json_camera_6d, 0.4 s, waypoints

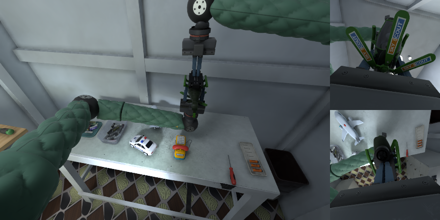R 124 -149 531, 6 78 62, 98 6 -17, 4. L 125 -91 557, -1 -77 -64, -99 -9 12, 57. Base. Head 9 39. Camera 684, 0 -77 -64
{"right": {"position": [0.124, -0.149, 0.531], "rotation": [0.172, -0.618, 0.767, 0.983, 0.059, -0.173], "gripper": 0.004}, "left": {"position": [0.125, -0.091, 0.557], "rotation": [0.154, -0.632, 0.760, -0.988, -0.092, 0.124], "gripper": 0.057}, "base": [0.000, 0.000, 0.000], "head": [0.164, 0.681]}

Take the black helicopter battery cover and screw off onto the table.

{"right": {"position": [0.124, -0.155, 0.527], "rotation": [0.172, -0.619, 0.766, 0.983, 0.058, -0.173], "gripper": 0.000}, "left": {"position": [0.125, -0.091, 0.558], "rotation": [0.155, -0.630, 0.761, -0.988, -0.093, 0.124], "gripper": 0.047}, "base": [0.000, 0.000, 0.000], "head": [0.165, 0.680]}
